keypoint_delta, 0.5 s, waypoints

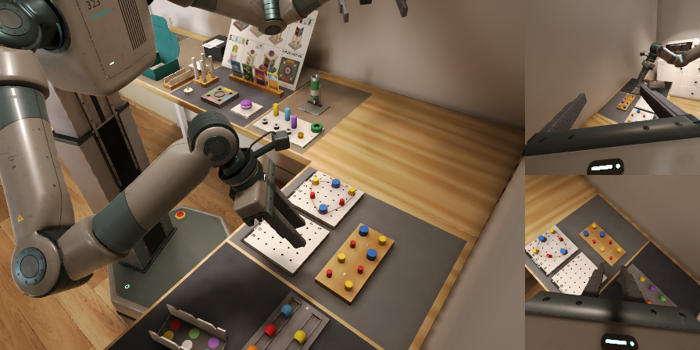R 31 544 432, 50 87 -3, -6 0 -100, 36. L 257 315 922, -5 19 -98, -100 4 5, 128. Camera 719, -5 67 74, 100 7 0

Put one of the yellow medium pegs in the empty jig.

R593604525493500518509500518 L500500500
